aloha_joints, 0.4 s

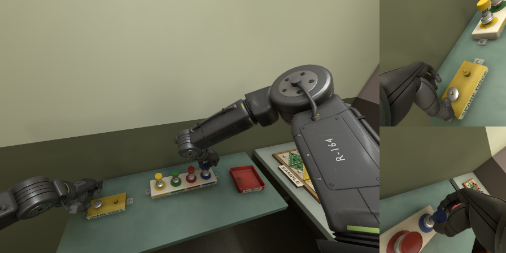R joints 117 22 -138 104 84 -79 145, 516 -198 847, 0 0 -100, 36 -93 0, 24, tips 11 22 104, 21 58 105, 5 58 106, -9 35 47, -18 35 43. L joints 83 65 -100 116 55 -46 42, 504 217 817, 0 0 -100, -92 40 0, 23, tips 13 -14 90, 14 -64 92, 5 -37 62, -8 -34 55, -18 -33 50. Torso joints 632. Base. Camera 139 -23 1320, 79 -22 -56, -27 -96 0
[1.447, 1.130, -1.747, 2.030, 0.966, -0.802, 0.730, 0.29, 0.013, -0.014, 0.090, 0.014, -0.064, 0.092, 0.005, -0.037, 0.062, -0.008, -0.034, 0.055, -0.018, -0.033, 0.050, 2.035, 0.388, -2.410, 1.813, 1.461, -1.375, 2.523, 0.29, 0.011, 0.022, 0.104, 0.021, 0.058, 0.105, 0.005, 0.058, 0.106, -0.009, 0.035, 0.047, -0.018, 0.035, 0.043, 0.632, 0.000, 0.000, 0.000]

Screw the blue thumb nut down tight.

[1.447, 1.129, -1.747, 2.030, 0.966, -0.803, 0.731, 0.30, 0.013, -0.014, 0.091, 0.013, -0.064, 0.092, 0.005, -0.037, 0.062, -0.008, -0.034, 0.055, -0.018, -0.033, 0.050, 2.099, 0.581, -2.467, 2.038, 1.036, -1.098, 2.114, 0.36, 0.011, 0.019, 0.104, 0.021, 0.060, 0.105, 0.005, 0.061, 0.105, -0.009, 0.035, 0.047, -0.018, 0.035, 0.043, 0.632, 0.000, 0.000, 0.000]
